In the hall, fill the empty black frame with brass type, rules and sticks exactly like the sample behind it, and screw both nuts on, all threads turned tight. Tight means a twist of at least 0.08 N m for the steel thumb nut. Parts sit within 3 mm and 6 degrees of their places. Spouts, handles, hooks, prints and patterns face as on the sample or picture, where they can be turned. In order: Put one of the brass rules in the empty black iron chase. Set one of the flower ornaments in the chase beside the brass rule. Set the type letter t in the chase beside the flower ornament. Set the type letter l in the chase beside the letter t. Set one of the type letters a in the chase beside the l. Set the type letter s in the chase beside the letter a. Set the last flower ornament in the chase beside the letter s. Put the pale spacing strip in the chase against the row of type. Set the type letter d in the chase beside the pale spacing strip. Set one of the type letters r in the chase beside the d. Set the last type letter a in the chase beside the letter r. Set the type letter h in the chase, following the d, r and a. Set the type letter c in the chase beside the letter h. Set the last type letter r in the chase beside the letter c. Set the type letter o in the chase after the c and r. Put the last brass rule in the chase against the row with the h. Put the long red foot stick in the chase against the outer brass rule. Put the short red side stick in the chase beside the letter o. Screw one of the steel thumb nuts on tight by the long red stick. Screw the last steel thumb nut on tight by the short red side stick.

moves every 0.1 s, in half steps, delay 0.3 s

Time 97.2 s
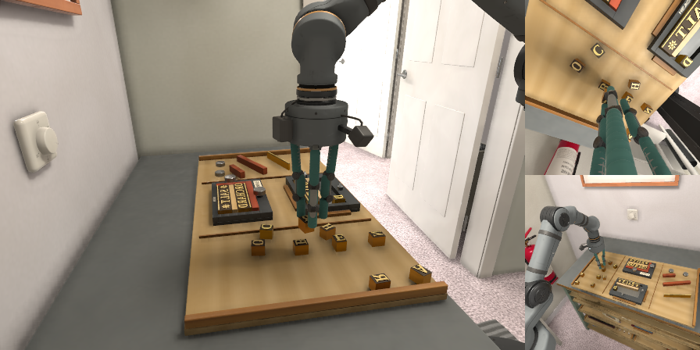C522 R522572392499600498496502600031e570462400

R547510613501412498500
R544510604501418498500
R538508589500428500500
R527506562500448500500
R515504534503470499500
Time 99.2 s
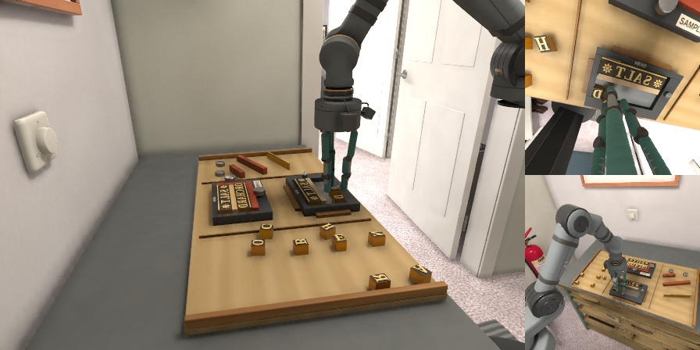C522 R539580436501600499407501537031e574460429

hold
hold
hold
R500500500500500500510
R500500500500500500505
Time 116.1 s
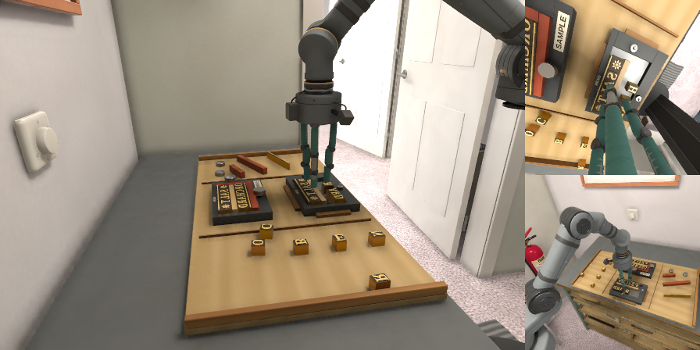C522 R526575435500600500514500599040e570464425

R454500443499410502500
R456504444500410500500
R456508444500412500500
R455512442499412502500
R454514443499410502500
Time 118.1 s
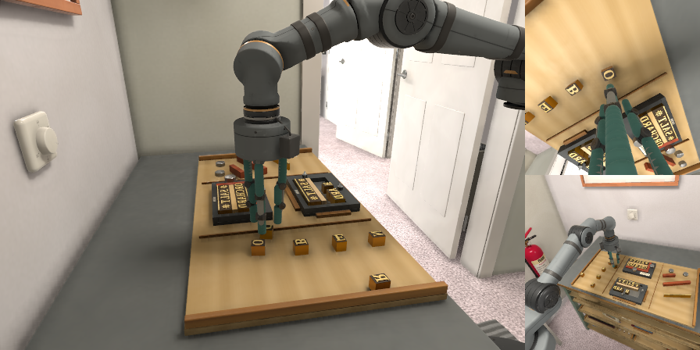C522 R497580397500600500406500467040e554492404

R500510500
R500506500
hold
hold
hold
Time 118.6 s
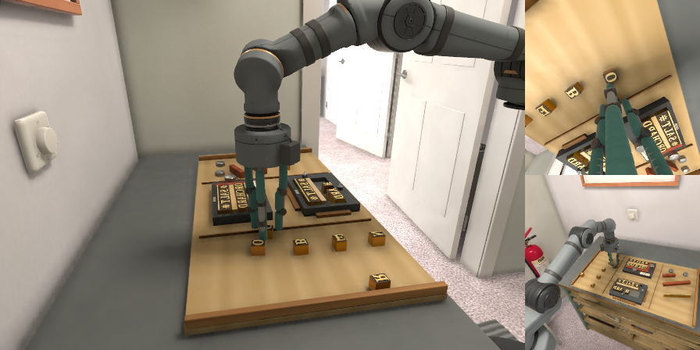C522 R497583397500600499406500466040e554493404

R500500500500500500487
hold
hold
hold
hold
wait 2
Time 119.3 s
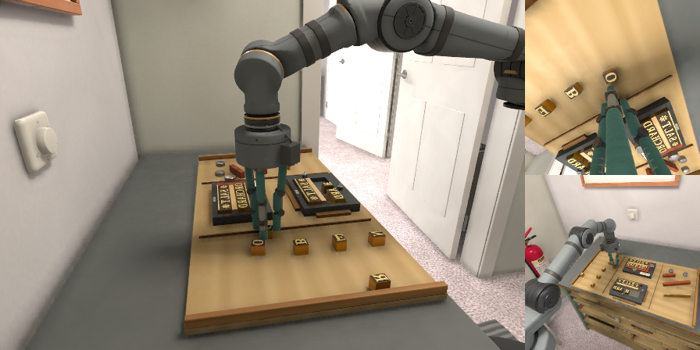C522 R497583397500600499406500466031e554493404

hold
R500486500
R501470503500504500500
R507450511500518500500
R516440523500534500500
R525456540500556500500
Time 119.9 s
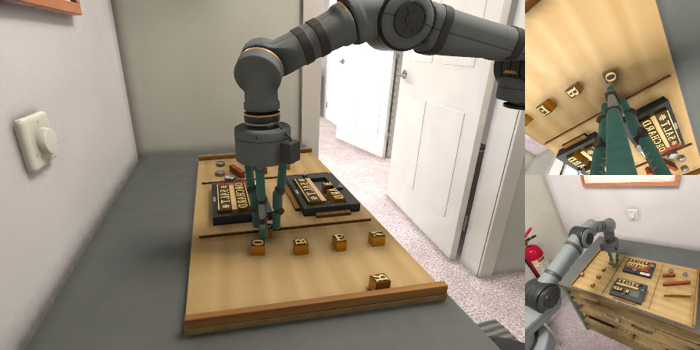C522 R497581397500600499406500467031e554492404

R534480552498574499500
R539496560499586497500
R540498563499590497500
R542500564499590497500
R543500565501590498500e522466529
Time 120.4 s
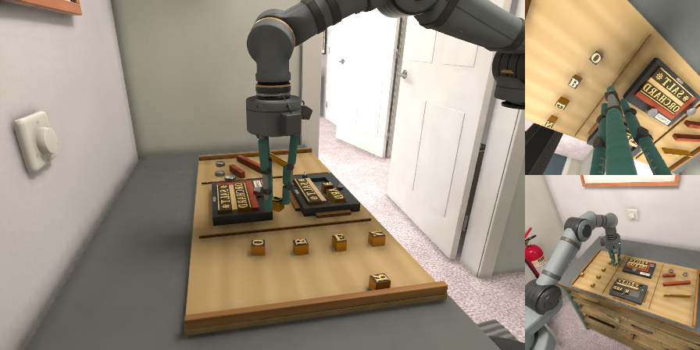C522 R504572408500600499403500523031e560477412

R543500565501590498500e523470525
R543498562501590498500
R544500563501590498500
R546502564501590498500
R546506564499590497500
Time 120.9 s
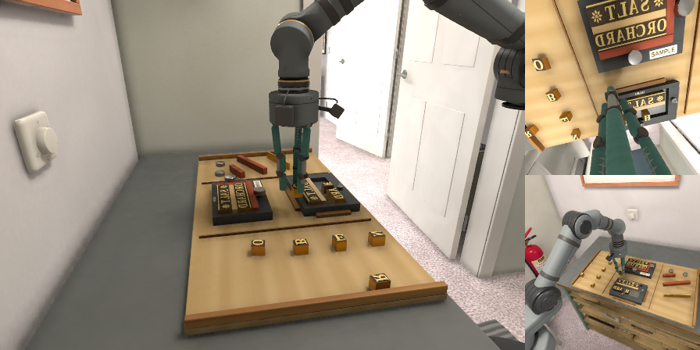C522 R516572426500600498453501588031e566468421

R547506562499590497500
R549508563501590498500
R548506560501588498500
R545506554501580498500
R538506545501568498500
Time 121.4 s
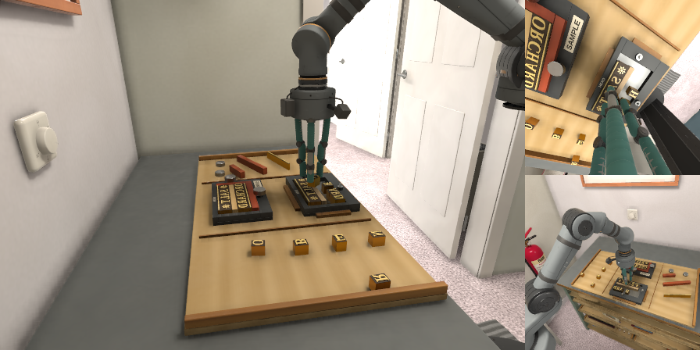C522 R528573443500600498536502593031e572464430

R525504528501546498500
R513502514501524498500
hold
hold
hold
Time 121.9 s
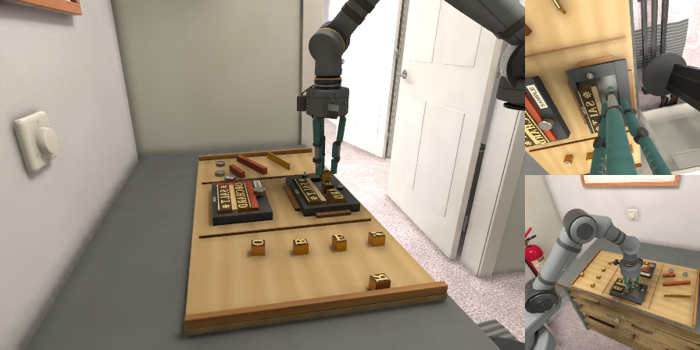C522 R536575454500600498578501562031e576462436

hold
R499498502
R498500503502502501500
R498508503
R499516502
R500522500
R500524500
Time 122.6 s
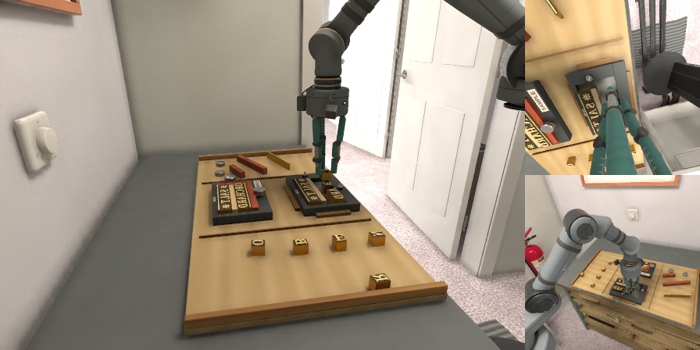C522 R536575454500600499579501561031e576463436

R501520498
R499514497
R500508493
R503502488
R502500485
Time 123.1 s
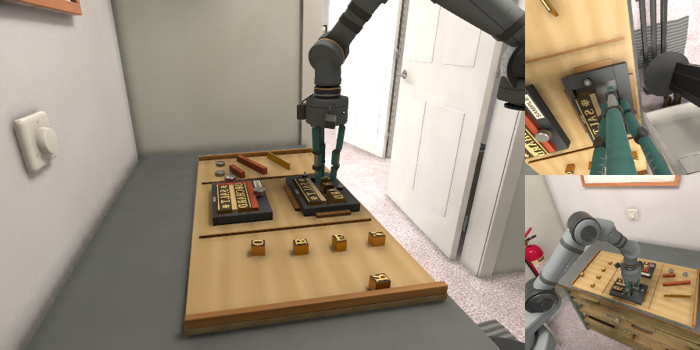C522 R536581454500600499579501561031e573466436

R503500483
R503500483
R502500485
R501500491
hold
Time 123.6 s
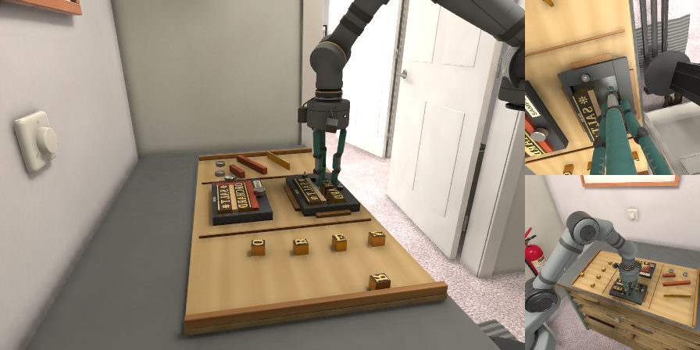C522 R537582451500600499579501561031e573465434

hold
R500500500500500500510
R500500500500500500505
hold
hold
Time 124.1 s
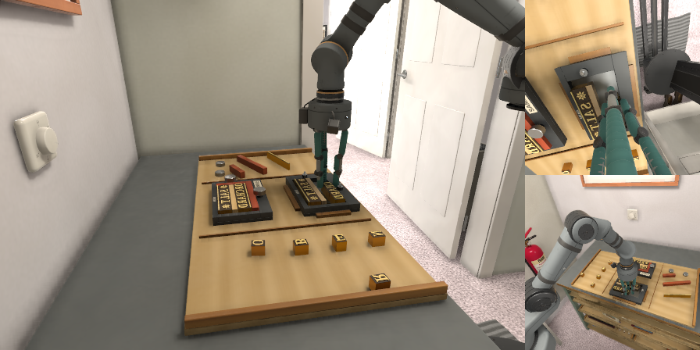C522 R537582449500600499579501561031e573465433

R500498500
R501486498500498500500
R501474494500494500500
R500470479500480500500
R501472459500460500500
R502484437500438500500
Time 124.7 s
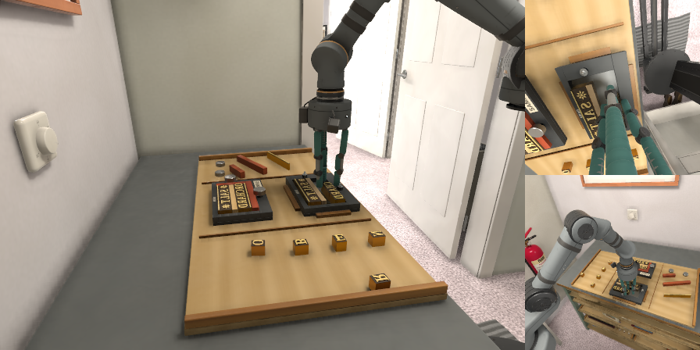C522 R537580449500600499578501562036e575463432

R503496419500422500504
R504500410500414500500
R505500408500410500500
R504500410500410500500
R502500409498410499500
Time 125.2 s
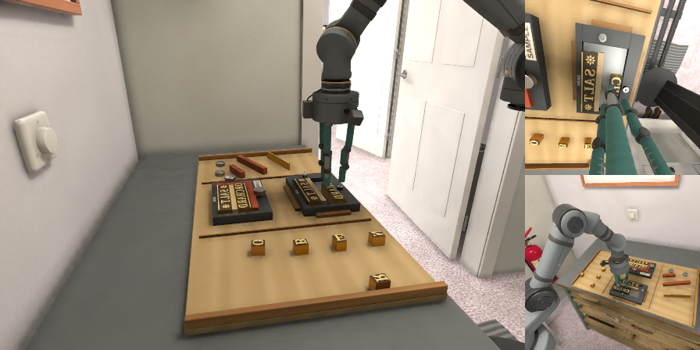C522 R538575433499600499537501593039e577458421

R503500407498410499500
R505500408500410500500
R505502408500410500500
R505502408500410500500
R502504409500410500500
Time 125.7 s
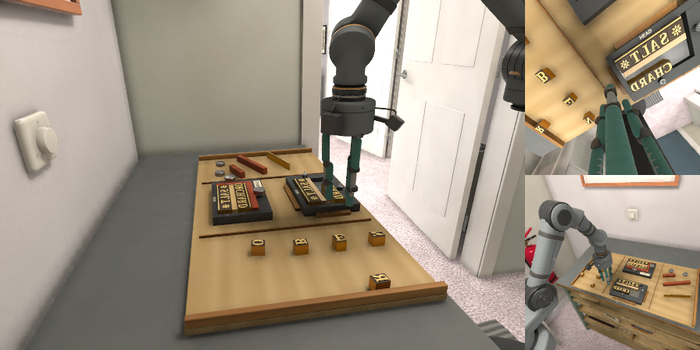C522 R539575408500600499454500589040e577456406

R502508409498410499500
R504510410498410499500
R504512410499410502500
R504512410500410500500
R502512409500412500500
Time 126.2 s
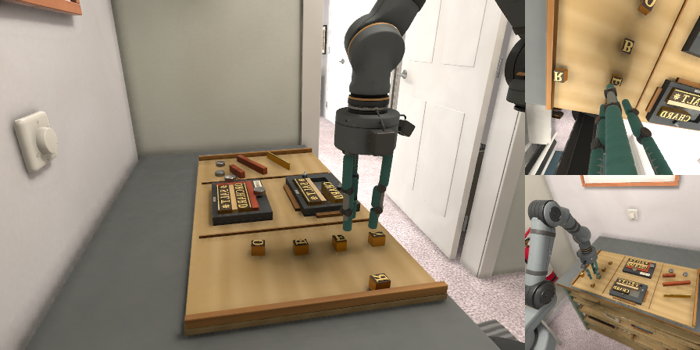C522 R540576383500600500403500524040e577458392

R503512419500420500500
R503508432499434502500
R500504456497456501500
R501502478498478499500
R500502493500492500500
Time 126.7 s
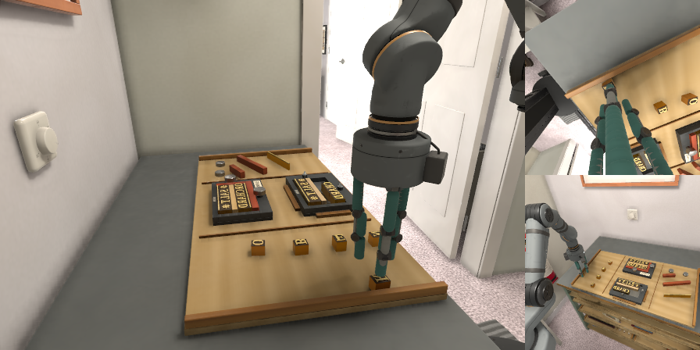C522 R542580360500600501415500447040e577462377

hold
R500500500
hold
hold
hold
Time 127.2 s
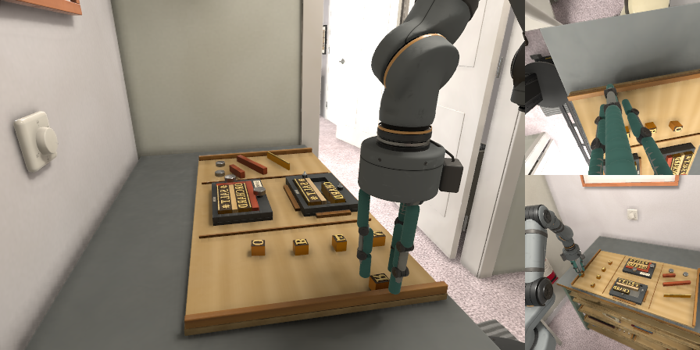C522 R542580355500600500425500434040e577463376

R502504501498500499500
R503510499
R503514499
R503516499
R502512501
R500506500
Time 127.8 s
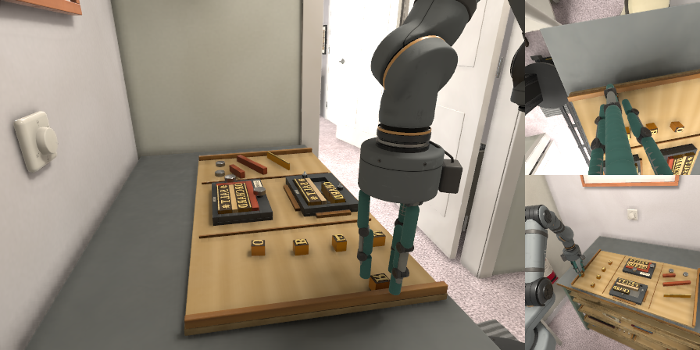C522 R542581355500600499425500434040e576464376

hold
hold
R500500500498500499487
hold
hold
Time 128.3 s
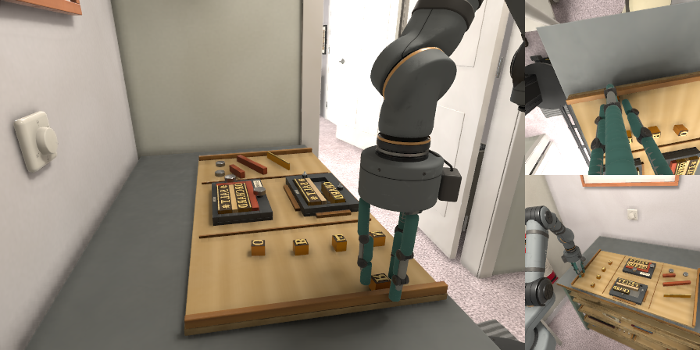C522 R542584355500600499425500434040e575465375

hold
hold
hold
hold
hold
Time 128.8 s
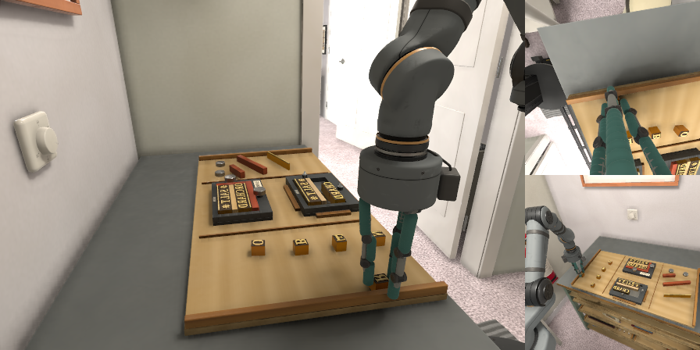C522 R542584355500600499425499434031e575465376

R500498504500506500500
R499492513500514500500
R496482535500534500500
R492472558500554500500
R490464577500570500500
R488460588501582498500
R489466591501586498500
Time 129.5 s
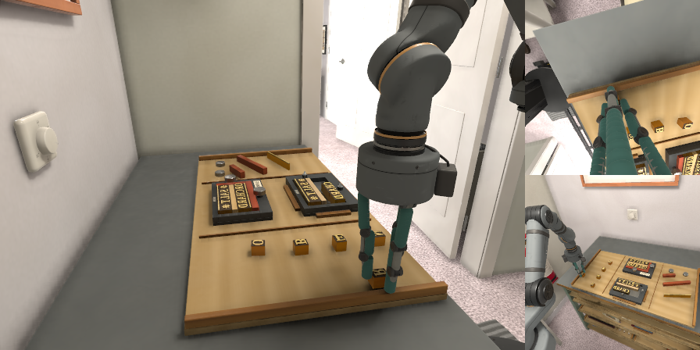C522 R542581360500600499414499449031e576462381

R490474593501586498500
R491484594501586498500
R490492596503586499500
R492498597503588499500
R494500598502588501500
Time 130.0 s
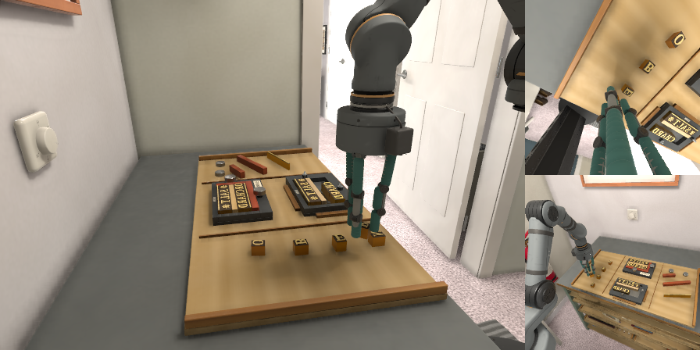C522 R538572384500600498403500524031e578456397

R495500599500586500500
R497500597500586500500
R497502597503586499500e497508545
R499504597503586499500e497510545
R500506595502586501500e497510549
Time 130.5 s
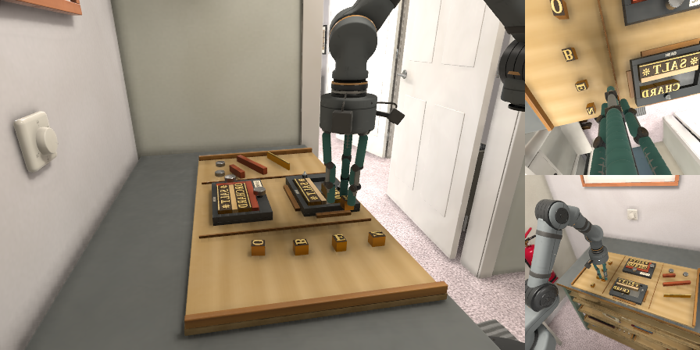C522 R536572411500600499452501588031e577456412

R501508598502588501500
R502508596500588500500
R503506590500584500500
R504506581502576501500
R505504568503564499500
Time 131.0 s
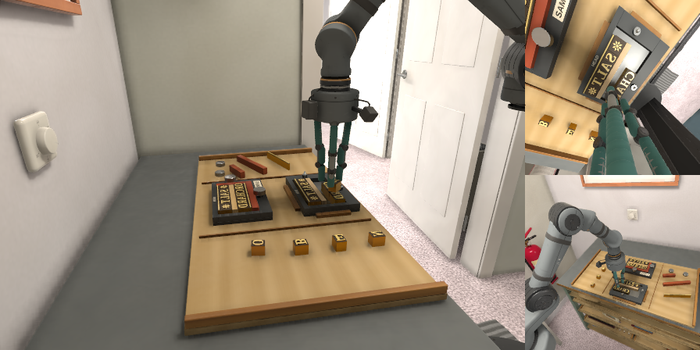C522 R536574438500600499532501595031e576459427

R503502543503540499500
R501502522502520501500
R500500507500508500500
R500500500500502500500
hold
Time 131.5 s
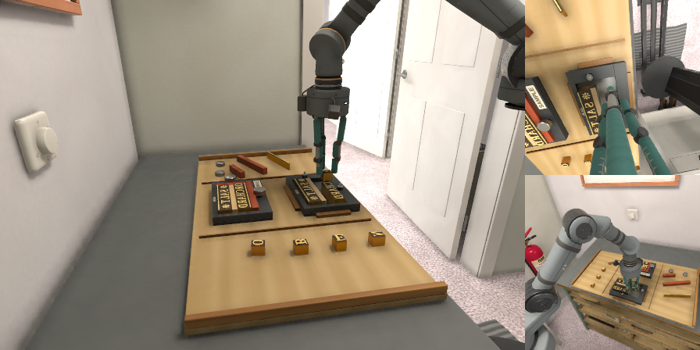C522 R536575455500600500577500563031e576462435

hold
hold
hold
R500498500
R501498498
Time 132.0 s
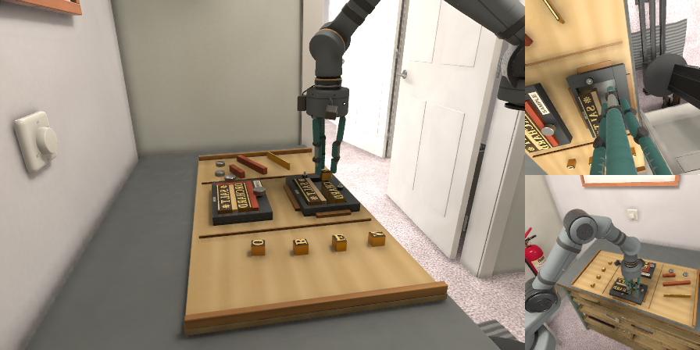C522 R536575456500600500579500562031e576462436

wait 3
R499498502500502500500
R496500502
R496508502
R497516501
R500522500
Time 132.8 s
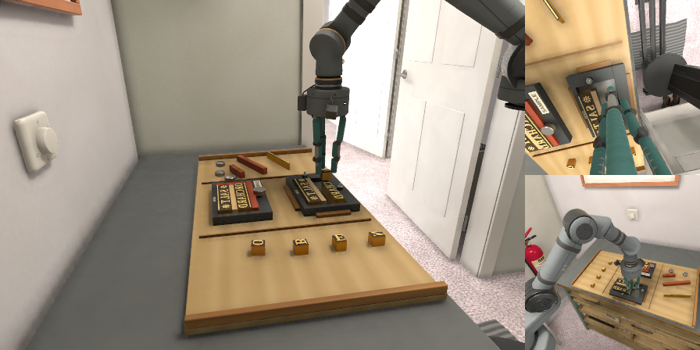C522 R536575455500600500579500561031e576462436

R501524498
R501520498
R500514500
R501508498
R500504496
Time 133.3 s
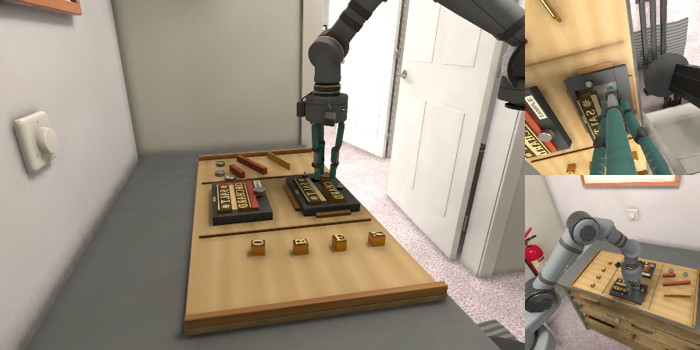C522 R536580455500600500579500561031e574465436

hold
hold
hold
R500500500500500500510
R500500500500500500505
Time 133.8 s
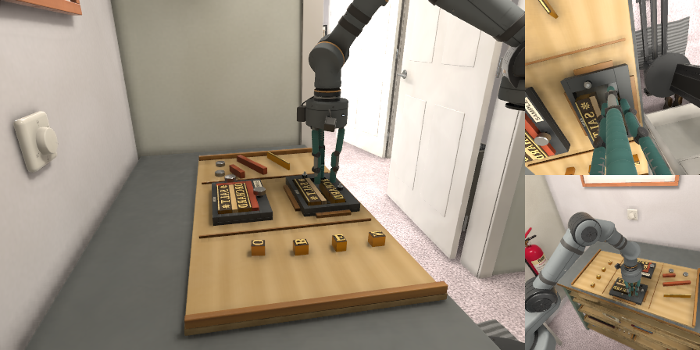C522 R536582455500600500579500561031e573466436

hold
hold
R500498500
R500488500
R499478497
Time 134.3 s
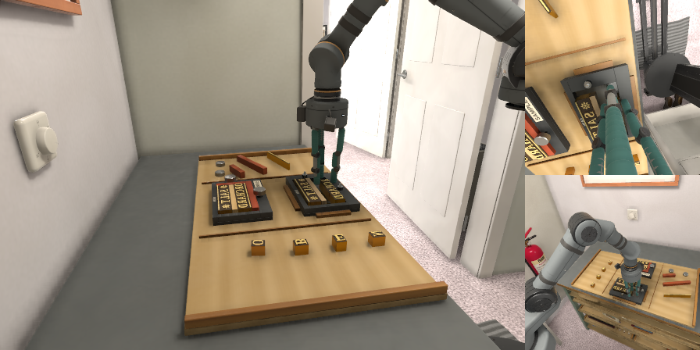C522 R536582455500600500579500561036e573466436

R494476487
R483482474500502500504
R465490449500504500500
R451498425501504503500
R440500407501506503500
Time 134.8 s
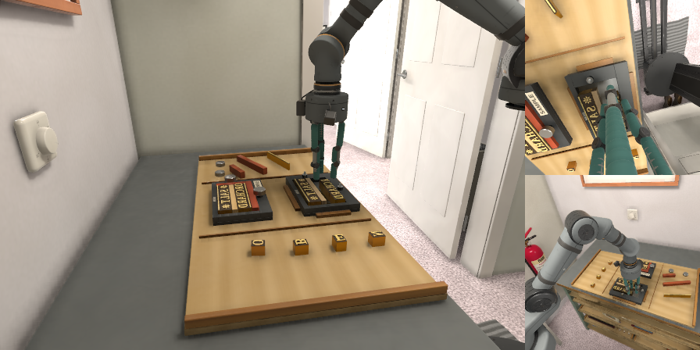C522 R534577452499600500580500560036e574464434

R434500399499506502500
R431500395499506502500
R432502398501506503500
R433502396501506503500
R433504396499506502500
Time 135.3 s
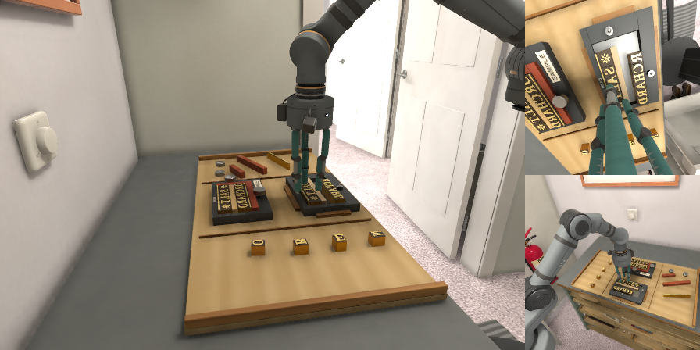C522 R519576428498600500583501556040e567469418

R432508398498506503500
R433512401500506504500
R440510412500506504500
R450508427
R467506458499502502500
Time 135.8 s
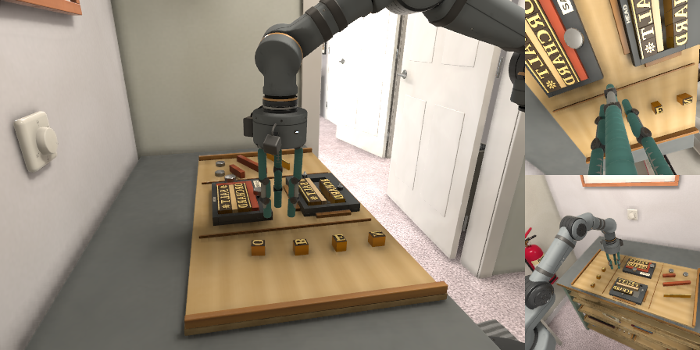C522 R501578400497600500586502551040e558482401

R482504480499502502500
R491500495
R497498498
R498498499499500502500
hold
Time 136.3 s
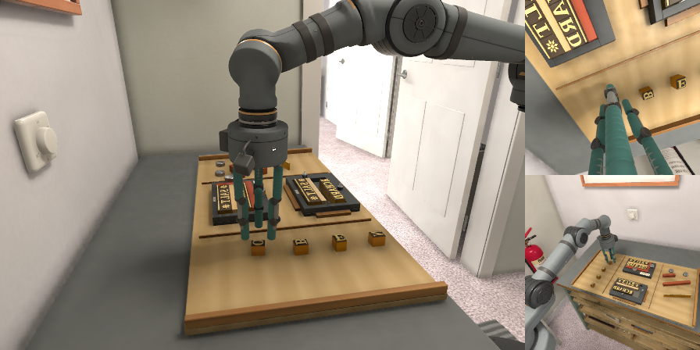C522 R494580388497600500587503549040e554495395

hold
hold
hold
R499500502
hold
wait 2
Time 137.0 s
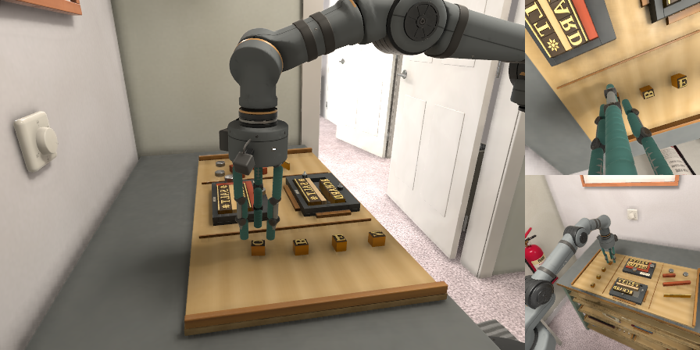C522 R494579388496600500587504549040e554494395

R499506497
R501514498498500499500
R501518498
R500516500
R501510498
R501506498
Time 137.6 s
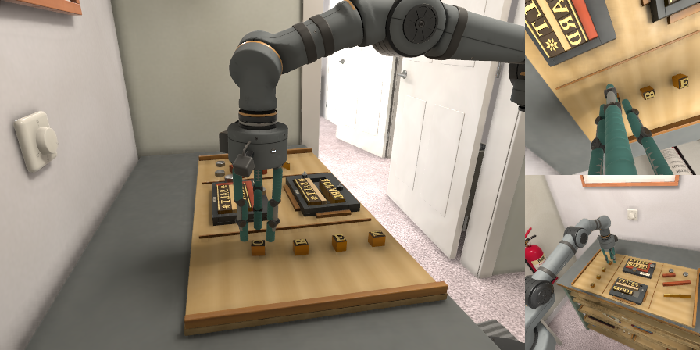C522 R494581388497600499587503549040e554496395

hold
hold
R499500502500500500488
hold
hold
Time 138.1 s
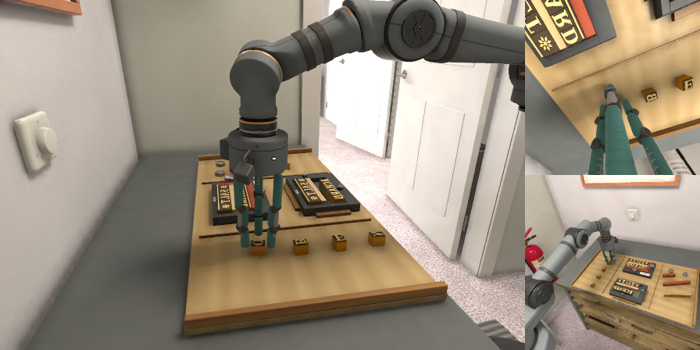C522 R494583388497600499587504549040e553496395

hold
hold
hold
hold
hold
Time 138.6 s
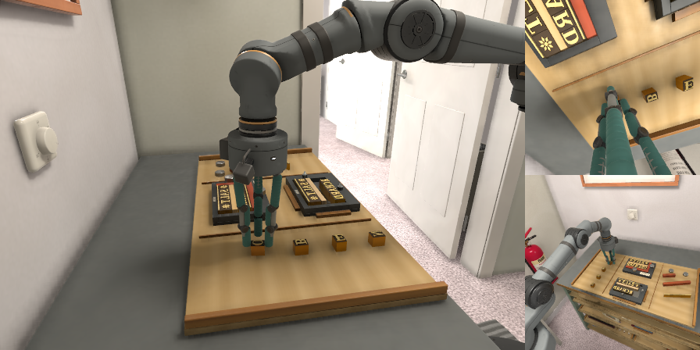C522 R494583388497600499587504549031e553497395

R507488500
R520474502500502500500
R544452507500504500500
R570440511500504500500e552390491
R599452513498504499500e568392486
R619474514499506497500e575404490
R626490518502508497500
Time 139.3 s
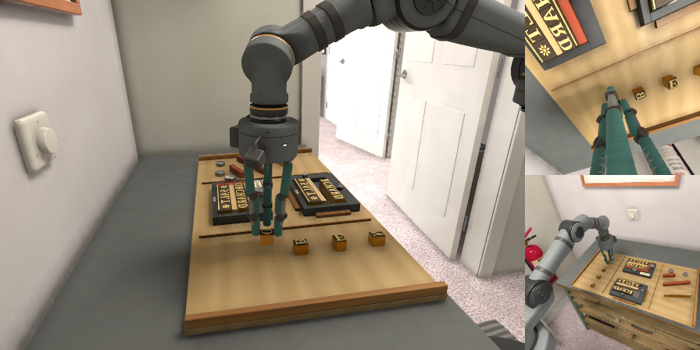C522 R502575390495600499588505547031e560479395

R625498520501508494500
R613502517500506496500
R594502513500504496500
R562500508
R532500505500502496500
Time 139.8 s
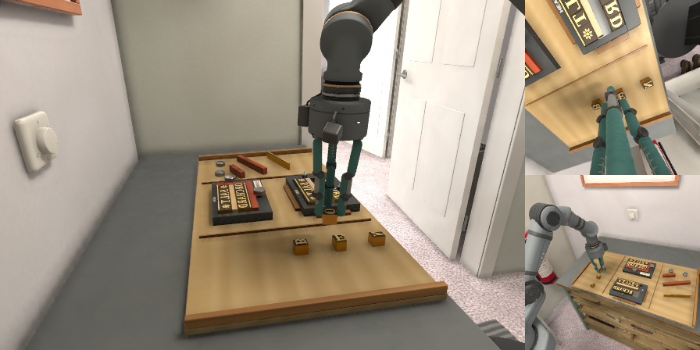C522 R534571395495600499591505541031e580458393

R512502503
hold
hold
hold
B500498501
